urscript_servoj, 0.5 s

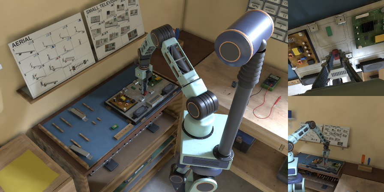R joints 47 53 -11 89 14 38 -31, 348 -451 72, 1 -1 -100, -55 -83 0, 21. Torso joints 440. Base. Camera 173 936 1299, 9 -73 -68, -99 -14 1
servoj([0.8247, 0.9279, -0.1895, 1.5574, 0.2450, 0.6708, -0.5458])
rq_move(217)
set_torso([0.440])
set_base([0.000, 0.000, 0.0000])

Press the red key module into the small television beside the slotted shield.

servoj([0.8318, 0.9390, -0.1793, 1.5606, 0.2519, 0.6583, -0.5518])
rq_move(255)
set_base([0.000, 0.000, 0.0002])
